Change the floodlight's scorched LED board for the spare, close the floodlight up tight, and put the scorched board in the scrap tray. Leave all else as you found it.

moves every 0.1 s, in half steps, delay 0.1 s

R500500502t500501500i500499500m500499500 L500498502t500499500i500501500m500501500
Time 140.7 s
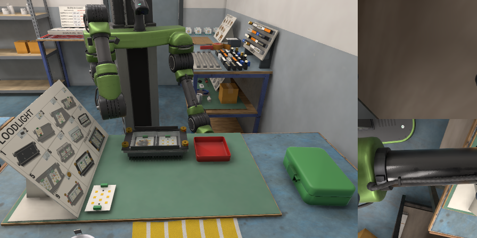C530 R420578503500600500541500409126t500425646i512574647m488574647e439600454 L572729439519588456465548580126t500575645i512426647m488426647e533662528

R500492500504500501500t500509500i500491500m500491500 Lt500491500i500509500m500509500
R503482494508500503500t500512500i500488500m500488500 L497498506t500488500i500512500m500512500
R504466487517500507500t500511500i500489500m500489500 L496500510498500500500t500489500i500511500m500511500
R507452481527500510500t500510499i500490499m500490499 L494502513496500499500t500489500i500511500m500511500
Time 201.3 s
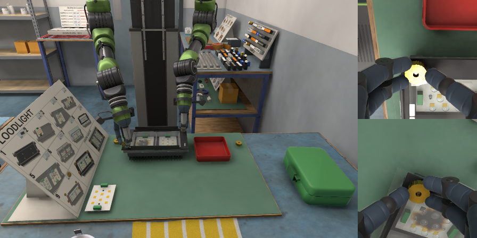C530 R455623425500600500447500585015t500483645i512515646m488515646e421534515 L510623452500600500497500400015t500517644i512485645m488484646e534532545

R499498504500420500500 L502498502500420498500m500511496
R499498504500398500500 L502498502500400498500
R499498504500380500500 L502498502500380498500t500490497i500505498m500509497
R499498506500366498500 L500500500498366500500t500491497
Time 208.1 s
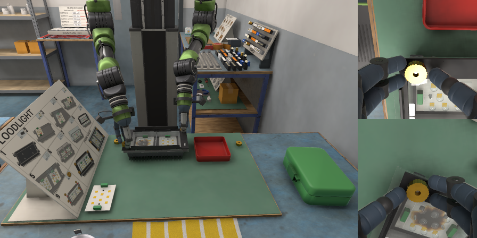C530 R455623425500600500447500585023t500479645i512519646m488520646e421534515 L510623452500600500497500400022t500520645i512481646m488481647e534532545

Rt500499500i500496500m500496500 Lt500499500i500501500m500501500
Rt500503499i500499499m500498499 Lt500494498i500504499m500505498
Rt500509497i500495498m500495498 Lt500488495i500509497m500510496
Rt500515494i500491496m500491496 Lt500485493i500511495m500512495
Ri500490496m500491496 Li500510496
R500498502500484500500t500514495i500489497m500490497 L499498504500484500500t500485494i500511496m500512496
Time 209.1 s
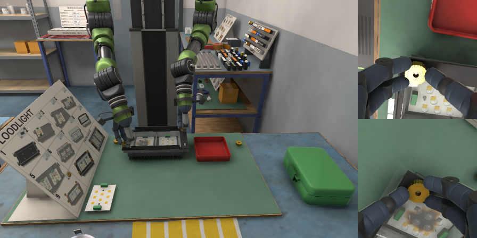C530 R455623425499600500431499572015t500483645i512515646m488515646e421533514 L510623452499600501517501402015t500517645i512485646m488485646e534533544

R500498502500372498500 L502498502498372498500
R500498502500362498500 L502498502498362498500
R500498502500360498500 L502498502500358498500
R498498502502358498500 L500498502500360498500
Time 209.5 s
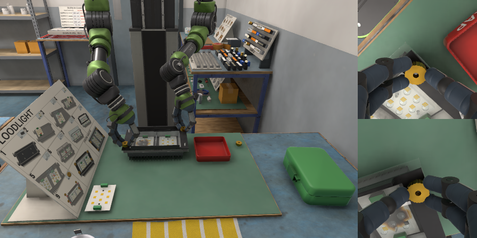C530 R455623425499600499400499508015t500483645i512515646m488515646e422532504 L510623452499600500578500438015t500517645i512485646m488484646e532534535

R498498502502358498500 L500498502502360498500
R498498502502358500500 L500498502502360498500
R498498502502360500500 L500498502502360500500
R498498502502360500500 L500498502502360500500
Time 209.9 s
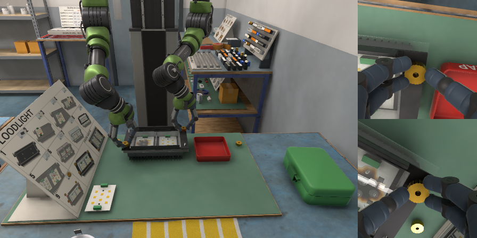C530 R455623425500600499428499430015t500483645i512515646m488515646e426527488 L510623453500600500598500518015t500517645i512485646m488484646e526534522

R498498502502358500500 L500498502502360500500
R498498502502358502500 L500498502502358500500
R498498502502358502500 L500498502500358500500
R500498502501358504500 L500498500500358500500
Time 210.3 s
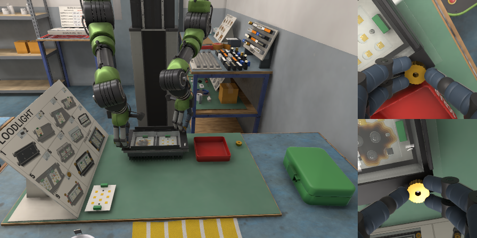C530 R455623425502600499505499400015t500483645i512515646m488514646e433521478 L510623453500600500551500586015t500517645i512485646m488484646e524533514

R498498502500358502500 L502498500500360500500
R500498502500358502500 L502498500500360502500
R498498502500360502500 L502498500500358502500
R500498502500360502500 L500498500500358502500
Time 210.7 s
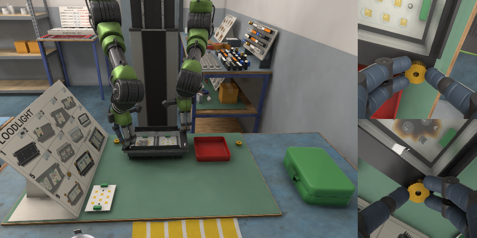C530 R455623425501600500579499439015t500483645i512515646m488515646e437522481 L509623453501600500469500595015t500517645i512485646m488485646e526533515

R500498502498360502500 L502498500500358502500
R500498502498360502500 L502498500498358502500
R500498502498360502500 L502498500498356500500
R500498502500360500500 L502498502498356500500
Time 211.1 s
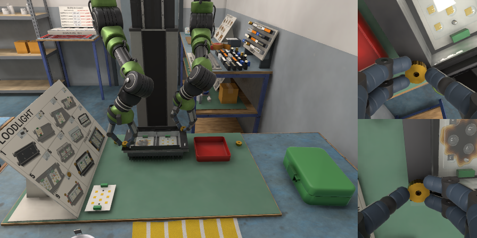C530 R455623425501600501598499520015t500483645i512515646m488515646e434529496 L509623453500600501408500539015t500517645i512485646m488485646e528534525

R500498502500378500500 L502498502498374500500
R498498502498422502500 L502498502496420501500
R500498502498464502500 L502498502496462501500
R499500504498490500500
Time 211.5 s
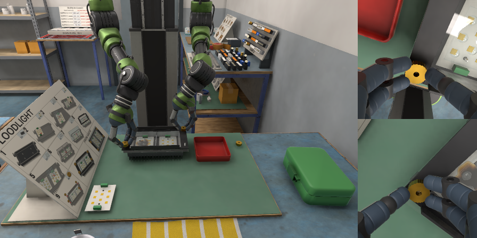C530 R455623424500600501560500580015t500483644i512516646m488515646e427532508 L509623452500600501406500467015t500517645i512485646m488485646e529534537

Ri500488495
hold
hold
hold
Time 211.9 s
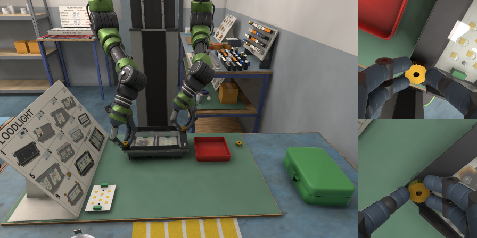C530 R455623425500600500556500583015t500483645i512515646m488515646e426533509 L509623452499600500407500462015t500517645i512485646m488485646e529533538

R500494502t500511496i500491496m500492497 L502494502t500487494i500508497m500509496
R502490502500502500500t500505499i500496499m500496499 L502490500498504500500t500494498i500503499m500504499
R502484502500516500500t500499500i500501500m500501500 L500484500498516500500t500501500i500499500m500499500
R501478504500536500500t500498500i500502500m500502500 L500478502498536500500t500502500i500498500m500498500
R500478502500572500500t500497500i500503500m500503500 L500478502498572498500t500503500i500497500m500497500
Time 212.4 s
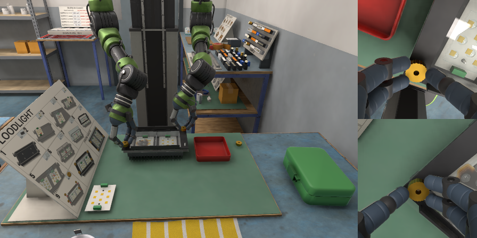C530 R455621425500600500560500580017t500482645i512516646m488516646e426533509 L509621452499600500405499467016t500518645i512484646m488484646e529533538

R500486502500604500500t500497500i500505500m500504500 L502486500500604498500t500504500i500496500m500495500
R500494500500626500500t500497500m500504500 L500492498500626500500i500496500
R500498500502634500500 L500498498502634500500t500502500m500497500
R498498502502636500500 L500498500502636500500
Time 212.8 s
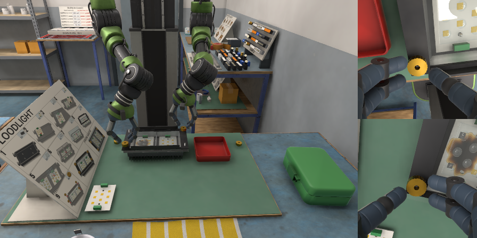C530 R455619425501600500595499530024t500479645i512520646m488520646e431530501 L509619453500600500404500528024t500521645i512480646m488480646e529534531

R497496504502638500500 L500498502502636500500
R497496506502636502500 L499496504500636500500
R497496506502636502500t500499500 L499498506500636500500
R499498504502636500500 L499498504498636500500
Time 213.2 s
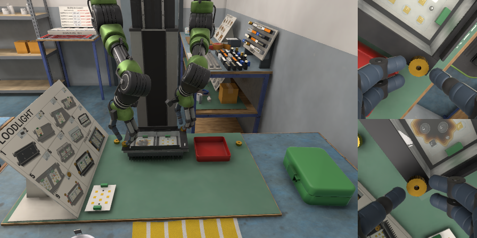C530 R455619425500600500586499449025t500478645i512521646m488521646e436525488 L510619452500600499457501590026t500522645i512479646m488479646e528534519

R500498502502636500500 L500498502498636500500
R500498502500636500500 L498498502500636498500
R498498502500636500500 L498498502503636496500
R499498504500636498500 L500498502503636496500
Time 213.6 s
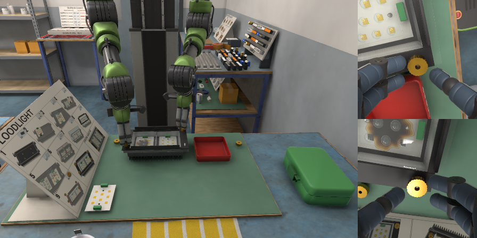C530 R455619425500600499521499402026t500477645i512521646m488521646e434522480 L510619452499600498537502593026t500522645i512479646m488479646e525533515

R499498504500636498500 L502498502502636498500
R499498504500636498500 L502498502502638498500
R499498504500638500500 L500498502500638498500
R502498502500638500500 L500498502500636498500
